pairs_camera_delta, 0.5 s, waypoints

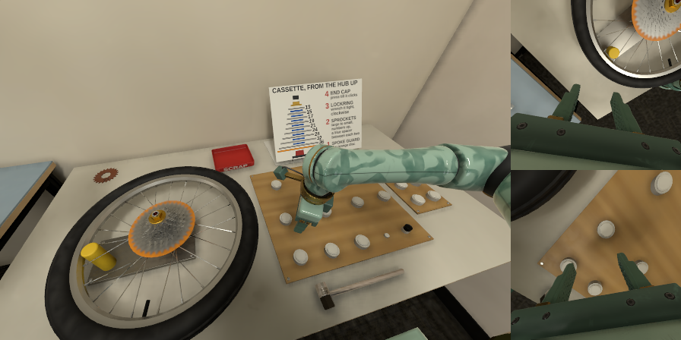R 123 124 507, -5 62 79, 31 -74 60, 67. L -466 46 301, -1 73 68, 81 41 -43, 50. Base. Head -14 43. Camera 545, 0 -73 -68

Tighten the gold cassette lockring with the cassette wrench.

R: position x=+144 y=+28 z=+39 rotation rx=+3.2 ry=-17.7 rz=-19.9 grip=+9 | L: position x=+0 y=+0 z=+0 rotation rx=+0.0 ry=+0.0 rz=+0.0 | base forward=+0 left=+0 turn_left=+0.0
